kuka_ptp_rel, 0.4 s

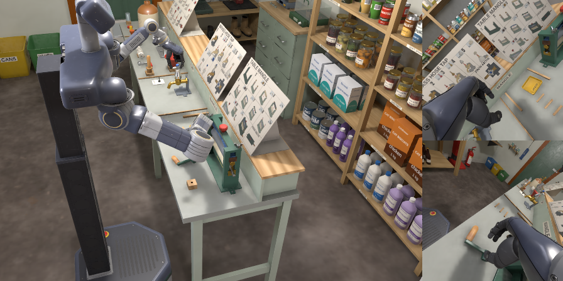R joints 22 67 -109 81 102 -43 -57, 384 40 95, -1 -1 -100, -25 97 0, 28, tips 15 25 125, 24 68 125, 6 68 125, -10 40 66, -21 39 60. L joints 86 60 -54 98 73 -90 -19, 429 440 322, 0 -1 -100, -97 26 0, 19, tips 16 -24 125, 14 -72 125, 6 -43 74, -10 -41 66, -21 -39 60. Torso joints 694. Base. Camera 48 -1355 1243, 25 75 -61, 96 -29 2

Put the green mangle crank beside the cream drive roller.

R: PTP_REL {A1 -0.93, A2 -3.60, A3 -1.30, A4 -3.21, A5 -0.95, A6 1.97, A7 -2.36}
R: GRIP(27.7)
L: PTP_REL {A1 -0.01, A2 -0.08, A3 -0.08, A4 -0.03, A5 -0.09, A6 0.08, A7 -0.05}
